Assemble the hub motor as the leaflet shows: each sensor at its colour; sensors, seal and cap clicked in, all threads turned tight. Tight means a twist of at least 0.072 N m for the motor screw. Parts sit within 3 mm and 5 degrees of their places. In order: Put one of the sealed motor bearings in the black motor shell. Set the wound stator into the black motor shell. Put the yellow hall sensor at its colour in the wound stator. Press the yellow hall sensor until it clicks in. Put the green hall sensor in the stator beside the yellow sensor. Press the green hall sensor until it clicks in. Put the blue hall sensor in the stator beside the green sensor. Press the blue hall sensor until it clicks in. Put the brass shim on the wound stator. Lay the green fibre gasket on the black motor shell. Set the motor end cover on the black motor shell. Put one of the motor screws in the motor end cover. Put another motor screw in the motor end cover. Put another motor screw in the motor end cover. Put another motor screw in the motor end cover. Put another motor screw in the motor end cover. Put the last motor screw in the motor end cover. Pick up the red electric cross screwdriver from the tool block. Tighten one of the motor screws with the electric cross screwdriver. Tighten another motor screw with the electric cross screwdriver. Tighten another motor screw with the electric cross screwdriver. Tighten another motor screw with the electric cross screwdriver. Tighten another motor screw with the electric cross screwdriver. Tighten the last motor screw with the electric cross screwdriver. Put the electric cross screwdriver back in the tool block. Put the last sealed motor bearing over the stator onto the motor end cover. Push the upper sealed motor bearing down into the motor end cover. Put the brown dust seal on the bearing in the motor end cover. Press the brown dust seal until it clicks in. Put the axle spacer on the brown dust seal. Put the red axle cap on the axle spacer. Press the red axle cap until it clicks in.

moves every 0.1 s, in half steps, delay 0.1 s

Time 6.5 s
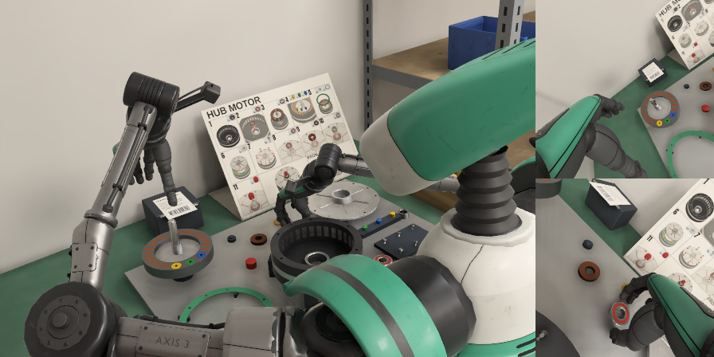C528 R499679528500600500429500571049t515515624i524579626m506579625r490540566l479539559e597639483 L442607457501600500557500418096t515512623i521394624m504394625r487393622l472396602e439604365

hold
Rt500504500i500497500m500497500
Rt500506500i500495500m500495500
Ri500495500m500495500
Rt500505500i500494500m500495500
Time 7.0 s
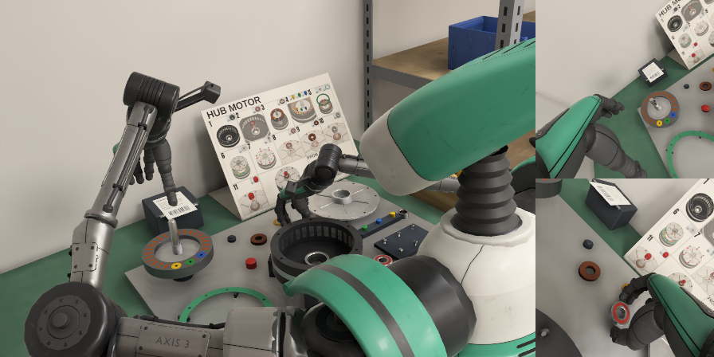C528 R499679528500600500429500571041t515519624i524575626m506575625r490540566l479539559e597639483 L442607456501600500557500418096t515512623i521394624m504394625r487393622l472396602e439604365

Rt500504500i500494500m500495500
Rt500504500i500494500m500495500
Rt500499500i500500499m500495500
Rt500503499i500497499m500499499
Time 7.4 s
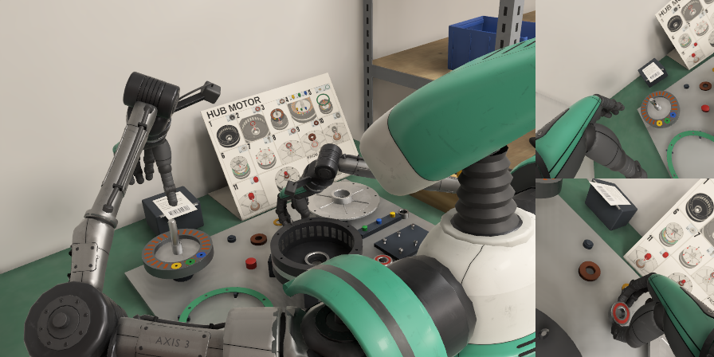C528 R499678528500600500429500571035t515520625i524571626m506570626r490540566l479539559e597639484 L442607456501600500557500418096t515512623i521394624m504394625r487393622l472396602e439604365

Rt501509498i499496499m500498499r500500498l500500499
R500500500t501513498i499494500m500497499r500500497l500500497
Rt501509498i499495499m500497499r500500497l501500497
Rt500508499r500500497
Rr500500497l501501497
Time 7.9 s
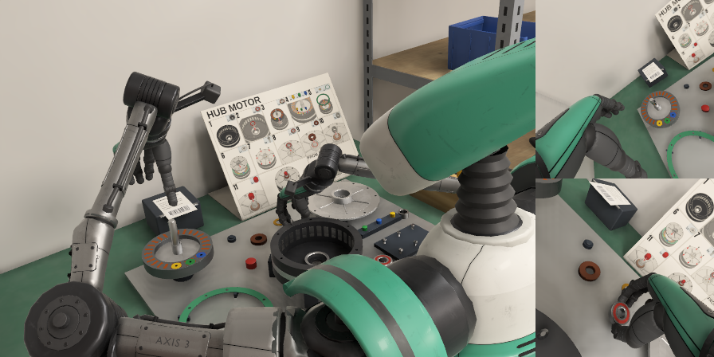C528 R499679528500600500429500571034t515522624i524570626m506570625r490540563l479539557e597639483 L442607456501600500557500418096t515512623i521394624m504394625r487393622l472396602e439604365

Rt500509499r500500497
Rt501510498r500500497l500500498
R500496500m500497499r500500497l500500498
R500480500
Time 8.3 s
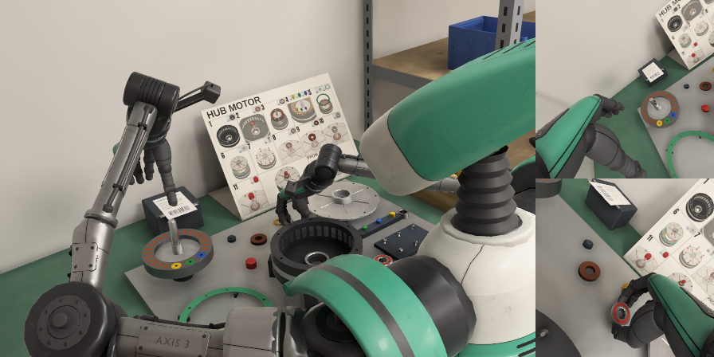C528 R499678528500600500429500571033t515522624i524570625m506570625r490540559l479539554e597639484 L442607456501600500557500418096t515512623i521394624m504394625r487393622l472396602e439604365

R501460498i499494499m500496499r500501498l500501498
R503432490
R505410481t501510498r499501499l500501499
R509402461t501511498i499493499m500495499r499501499l500501499
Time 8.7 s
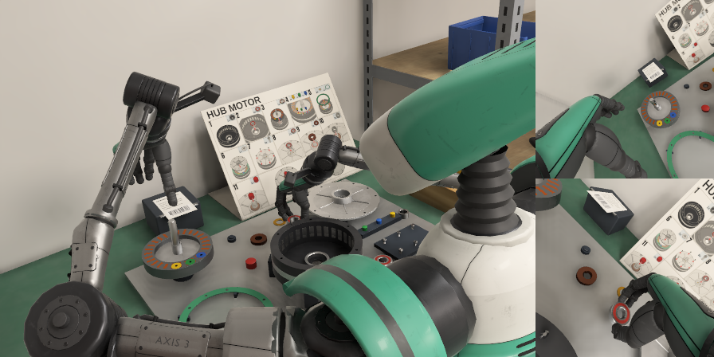C528 R500668527500600500429500571033t515522624i524570625m506570625r491541558l479540552e598635485 L442607457501600500557500418096t515512623i521394624m504394625r487393622l472396602e439604365

R514408439m500495498e514470511
R519422420r500501499
R523440405r500501499l500501500
R527460395497502500500
